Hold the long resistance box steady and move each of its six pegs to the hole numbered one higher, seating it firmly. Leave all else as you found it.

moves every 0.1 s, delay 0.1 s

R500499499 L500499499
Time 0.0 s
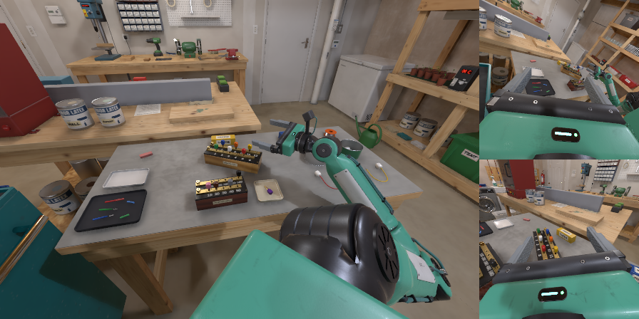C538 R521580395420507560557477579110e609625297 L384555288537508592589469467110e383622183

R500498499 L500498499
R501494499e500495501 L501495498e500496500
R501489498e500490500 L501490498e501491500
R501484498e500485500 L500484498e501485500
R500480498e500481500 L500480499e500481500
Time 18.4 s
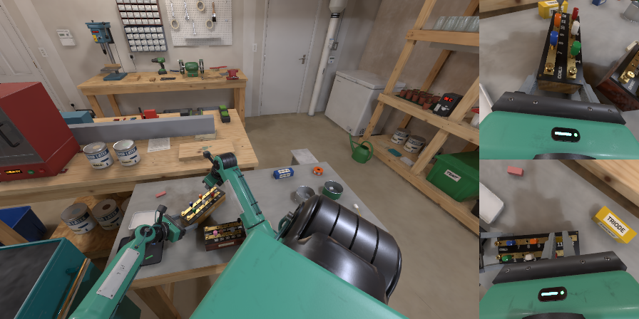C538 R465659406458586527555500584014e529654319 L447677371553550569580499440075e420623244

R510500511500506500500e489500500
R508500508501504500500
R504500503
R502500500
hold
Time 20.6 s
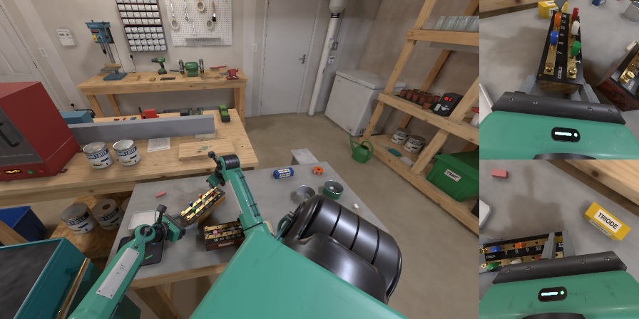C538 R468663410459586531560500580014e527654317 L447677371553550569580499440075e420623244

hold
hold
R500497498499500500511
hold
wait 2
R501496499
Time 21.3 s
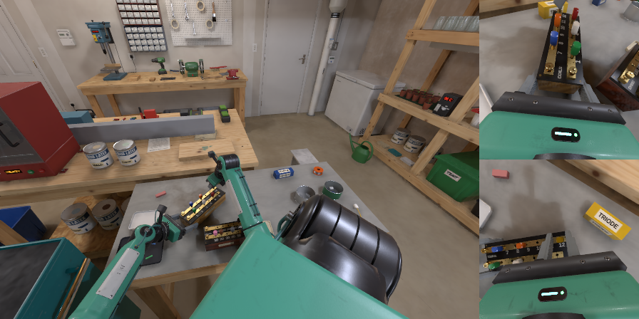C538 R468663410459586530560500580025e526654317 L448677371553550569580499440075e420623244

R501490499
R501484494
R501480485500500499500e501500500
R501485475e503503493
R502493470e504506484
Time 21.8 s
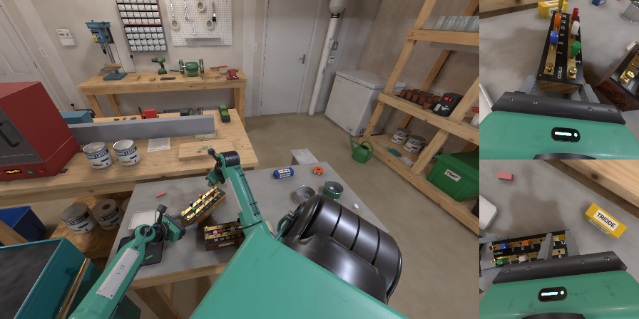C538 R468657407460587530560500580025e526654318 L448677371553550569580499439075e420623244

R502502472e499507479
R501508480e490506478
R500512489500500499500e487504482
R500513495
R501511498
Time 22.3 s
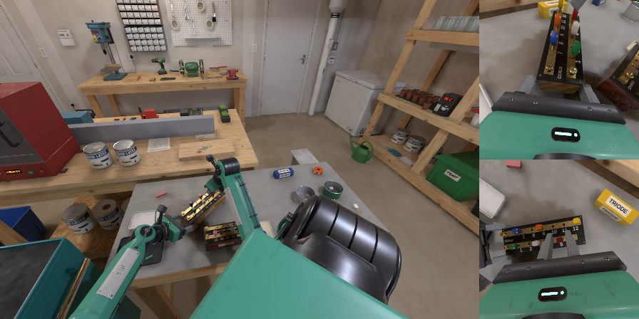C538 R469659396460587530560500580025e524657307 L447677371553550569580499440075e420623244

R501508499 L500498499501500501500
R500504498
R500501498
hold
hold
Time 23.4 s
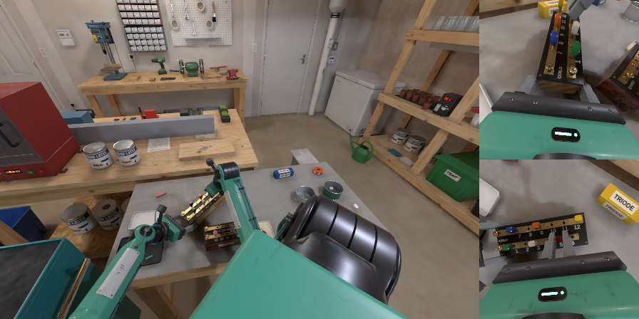C538 R469663396461587530560500580014e525658305 L447677371553550568580499439075e420623244

R500492498500492500500
R500489498500495500500
R502488501500499500500
R506490505500503500500
R509494509500505500500
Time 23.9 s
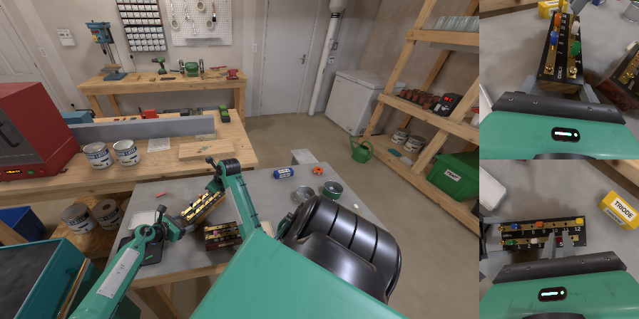C538 R469659397459587526554500584014e525657309 L447677371553550569579499439075e421623244

R510499512500506500500
R509501510500505500500
R505501505e503499504
R502499501501501500500
hold
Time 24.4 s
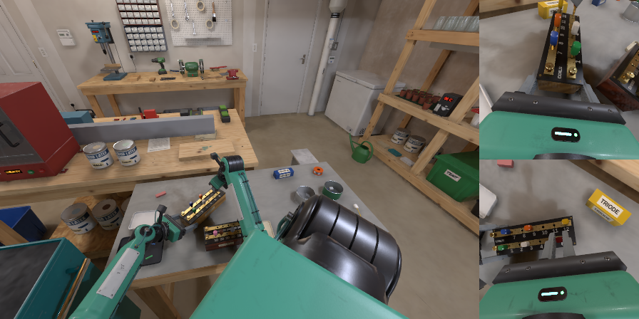C538 R473659401461587529560500580014e526656311 L447677371553550569579499439075e421623244

hold
R501499499
hold
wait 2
R500501498
R500504498
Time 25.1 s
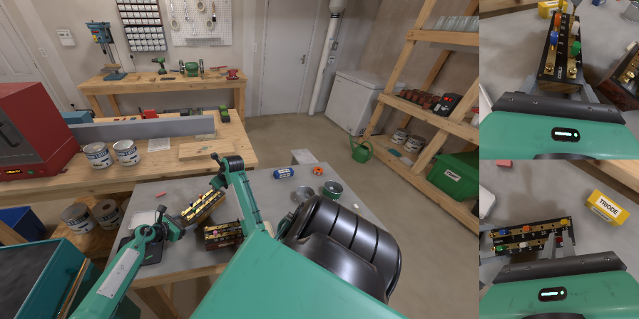C538 R473659402461587529560500580014e526657311 L447677371553550569579499439075e421623244

R501507499
R501508499
R500511499
R500511498
R500511498
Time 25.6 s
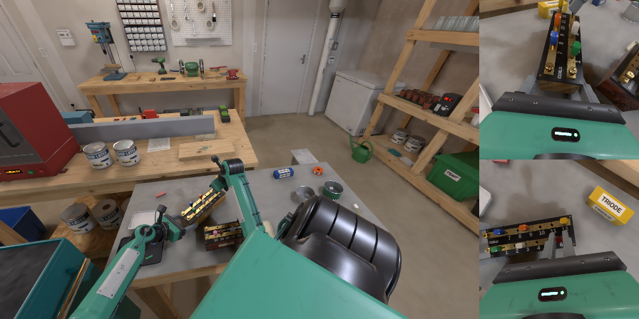C538 R473663402461587530560500580014e526657309 L447677371553550569580499439075e421623244

hold
hold
R500504498
R500499498
R500497498
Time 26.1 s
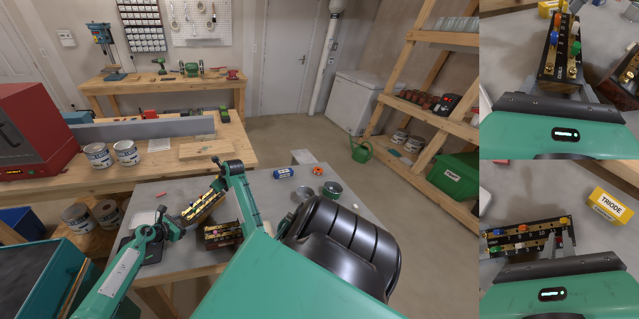C538 R473663402461587530560500580014e526657309 L447677371553550569580499440075e421623245

hold
hold
hold
hold
R500497498500500500511
hold
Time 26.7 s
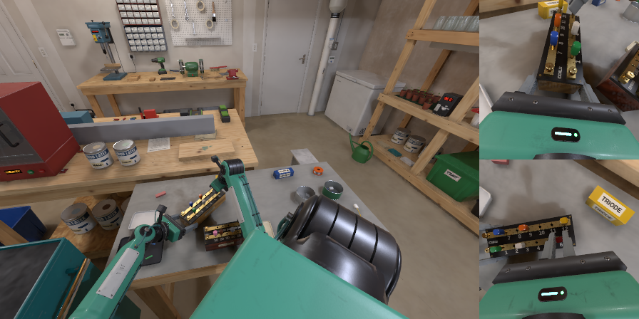C538 R473663402461587530560500580021e526657309 L447677371553550569579499439075e420623244

hold
hold
R501496499
R501490499
R496484496
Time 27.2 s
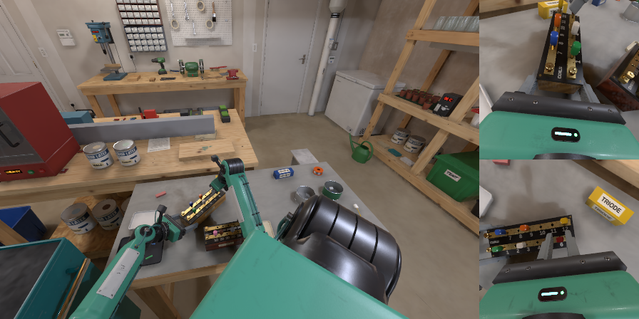C538 R473661402461587530560500580025e525657310 L447677371553550569580499439075e421623244

R488482492e493497507
R480485489
R476490487
R474496486e477500491
R474501485e470500484
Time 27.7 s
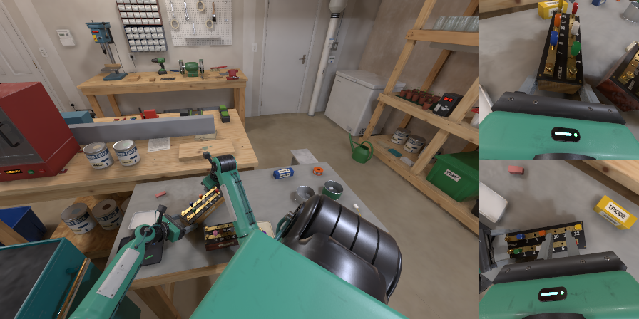C538 R464655397461587530560500580025e521656310 L447677371553550569579499439075e421623244

R478505487e476500485
R484508490e484500486
R492510495501500501500e486500487
R497512497e488500487
R500511498500500500500e493500491
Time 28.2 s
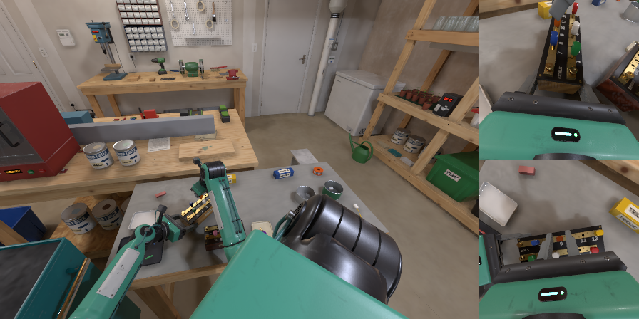C538 R456660393460587530560500580025e510656303 L448677371553550569580499439075e421623244

R501507499
R500504499
hold
R500499498
hold
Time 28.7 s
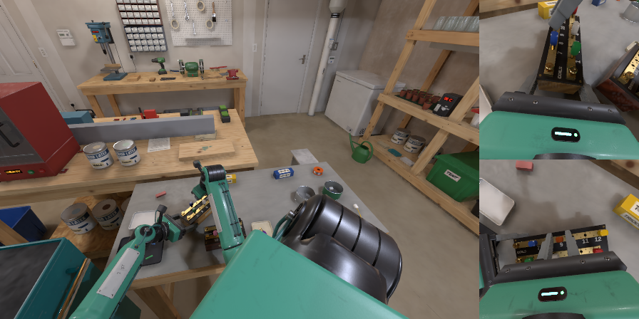C538 R456663393461587530560500580025e509656300 L448677371553550569579499439075e421623244

hold
R500499499500500500475
hold
hold
hold
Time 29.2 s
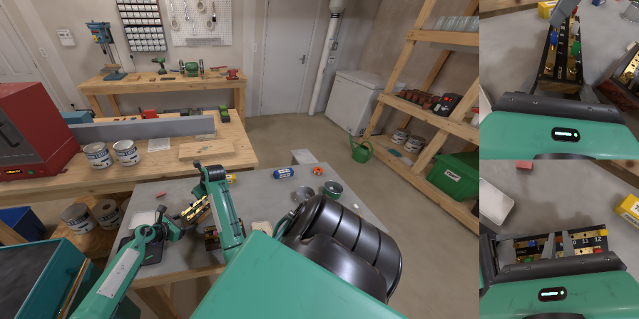C538 R456663393461587530560500580014e509656300 L447677371553550569580499439075e421623244

R500497498500498500500
R500495498500493500500
R500492498500492500500
R501490498500495500500
R502488501501499500500
R505490505500503500500
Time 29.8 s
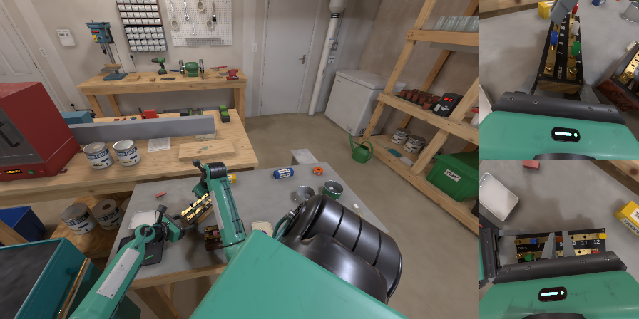C538 R456660393458587526553500585014e509656303 L448677371553550569579499439075e421623244

R509494509500505500500
R511498512500506500500
R509501510500505500500
R505501505
R502500501501501500500
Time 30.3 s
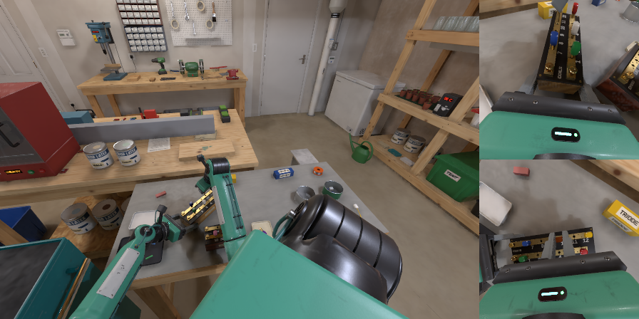C538 R460659398460587529560500580014e509655305 L448677371553550569579499439075e421623244

hold
hold
hold
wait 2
R501501499
R501504499
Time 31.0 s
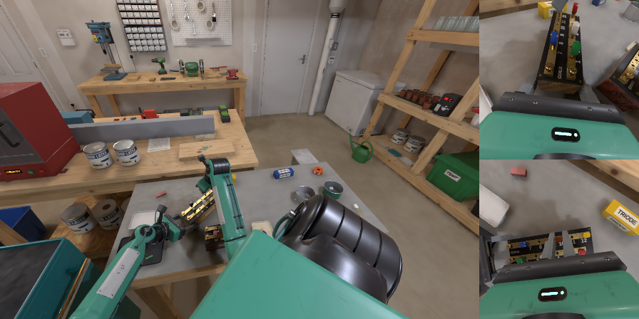C538 R460660399461587530560500580014e509655305 L448677371553550569579499439075e421623244

R500507498
R500508498e504502499
R500511498
R500512499
R500510498
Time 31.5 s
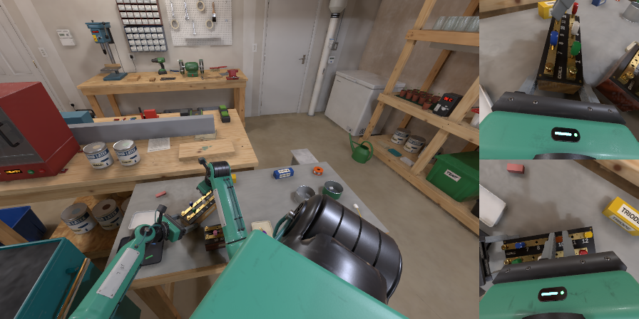C538 R460663399460587531560499580014e510656304 L447677371553550569580499439075e421623244

hold
hold
R500504499
R500499499
R500498498
R500497498
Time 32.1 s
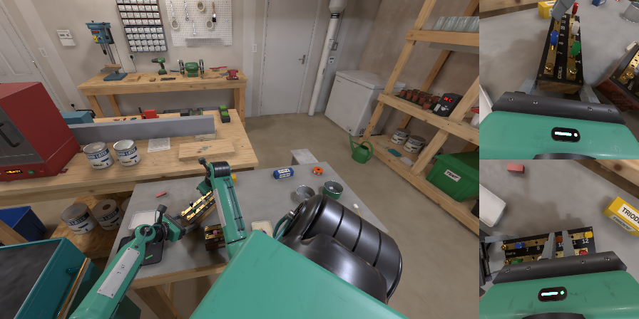C538 R460663399460587530560500580014e510656304 L448677371553550569580499439075e421623244

hold
hold
hold
R500497498500500500511
hold
hold
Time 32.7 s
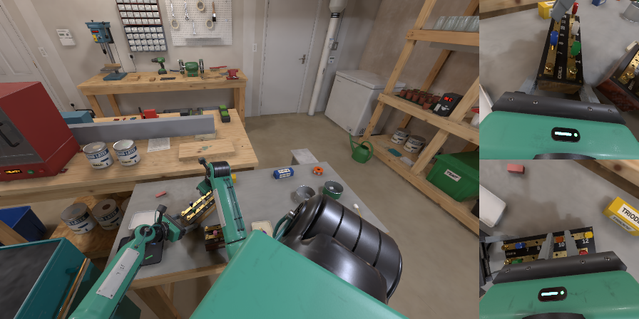C538 R460663398460587530560500580025e510656304 L447677371553550569580499439075e421623244

hold
R501496499
R501490499
R501484494
R501481485
R501484476499500499500e500502491
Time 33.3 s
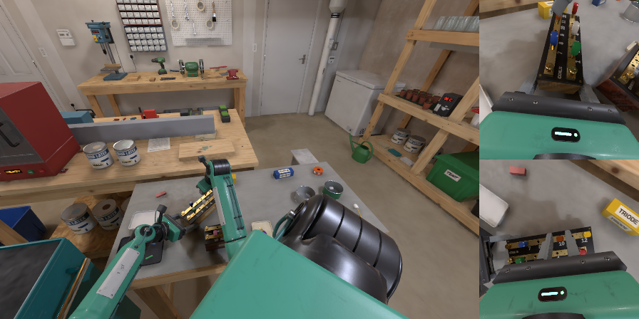C538 R460659398460587530560500580025e509655304 L448677371553550569580499439075e421623244

R501493470e503504484
R502502472
R501508480
R501511489
R500513495
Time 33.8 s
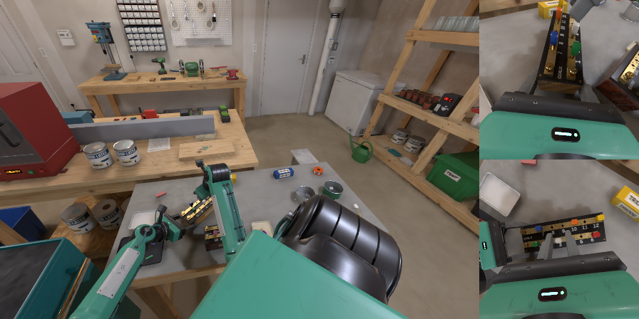C538 R461657386461587529560500580025e511658296 L448677371553550569580499439075e421623244

R500512497
R500508499
R501504499
hold
hold
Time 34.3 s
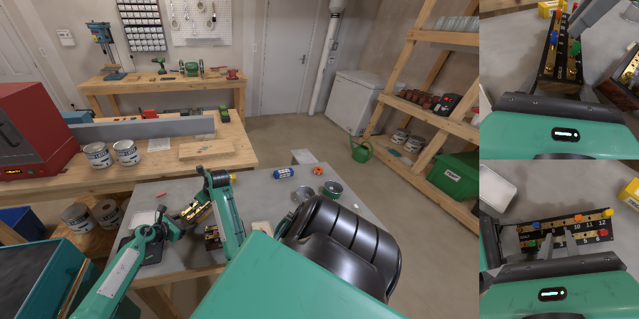C538 R461663385461587529560500580025e512658293 L448677371553550569580499439075e421623244

hold
R500498499500500500475
hold
hold
hold
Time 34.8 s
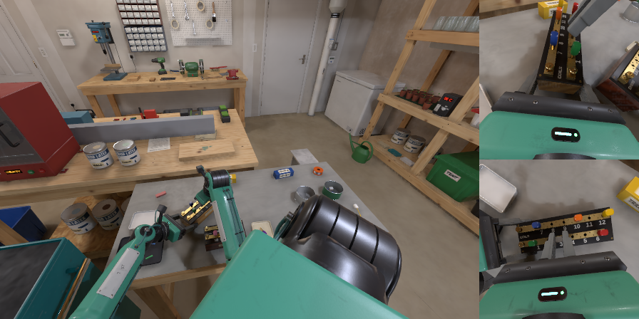C538 R461663385461588529560500580014e512658293 L447677371553550569580499439075e421623244

R500498498500498500500
R500496498500494500500
R500492498500492500500
R500489498
R502488501e501499509
R506490505501503500500
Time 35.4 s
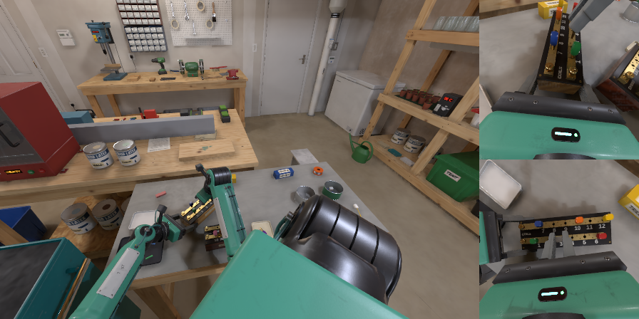C538 R461661385459588526554500584014e512658296 L447677371553550569579499439075e421623244

R509495509501505500500
R510499511500506500500
R509501510500505500500
R505501506
hold
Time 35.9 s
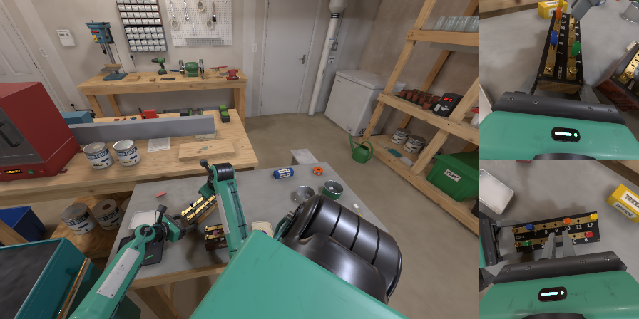C538 R465659390461587529560500580014e513658299 L448677371553550569579499439075e421623244

R501499499
hold
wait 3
R500501499
R500504499
R501507498
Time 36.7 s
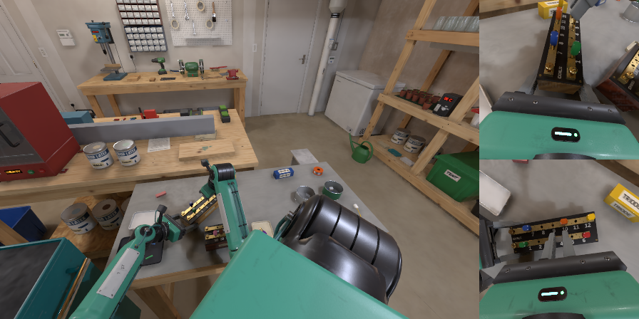C538 R465660391461587529560500580014e513658299 L448677371553550569580499439075e421623244

R501508498
R500511499
R500512499
R501511498
Re504502500
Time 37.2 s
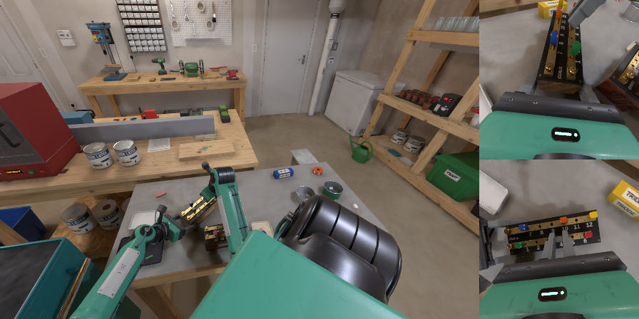C538 R465663391460587530560500580014e513658297 L447678372553550569580499440075e421623245

R500510499
hold
R500509499
R500504498
R500499498
R500498498
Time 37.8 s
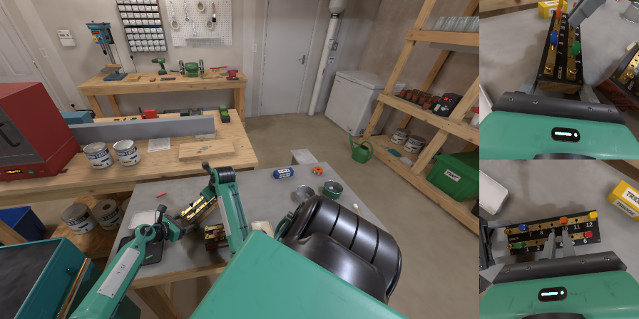C538 R465663391461587530560500580014e514658297 L447677372553550569580499440075e421623245

R500497498
hold
hold
hold
R500497498500500500511
hold
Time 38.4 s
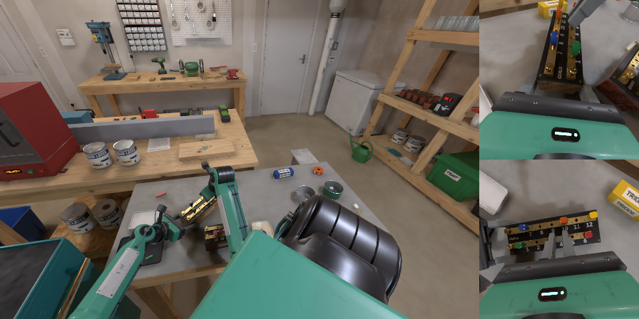C538 R465663390461587530560500580025e514658297 L447677371553550568579499439075e420623244

hold
R501499499
R501496499
R501490499
R496485496
R488482493
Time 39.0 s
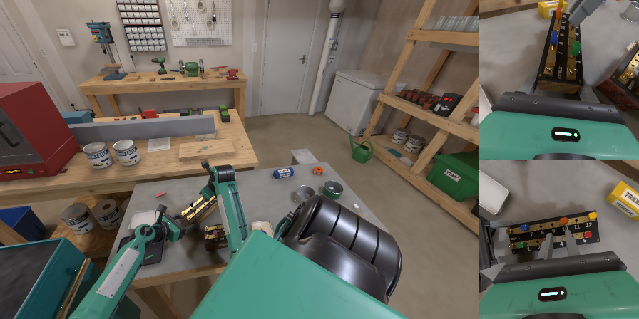C538 R465661390461587529560500580025e513658298 L448677371553550569579499439075e420623244

R480485489
R476490487e487497498
R474496485e482496491
R474500485e473494483
R477505487e477495483
